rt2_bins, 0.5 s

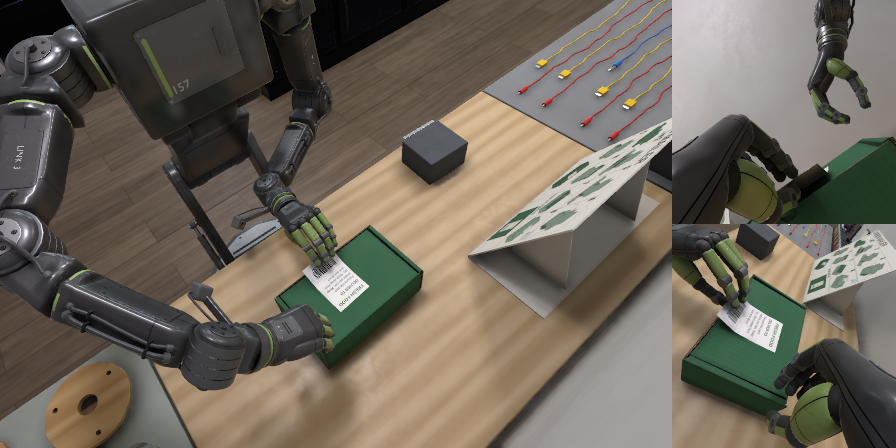R 539 -125 131, -9 1 -100, 3 100 1, 25, tips 15 27 124, 21 66 126, 4 67 125, -12 67 122, -27 69 109. L 419 -5 108, 88 0 -47, -47 6 -88, 7, tips 14 -29 123, 21 -49 124, 4 -54 125, -13 -49 122, -28 -51 110. Base. Camera 819 -171 807, -52 28 -81, 60 80 -10

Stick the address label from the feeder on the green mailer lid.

0 128 128 128 128 128 128 189 128 128 128 128 128 128 128 128 128 128 128 128 128 128 128 148 130 158 128 128 128 255 128 122 127 128 134 126 128 132 127 128 129 128 128 129 128 128 128 128
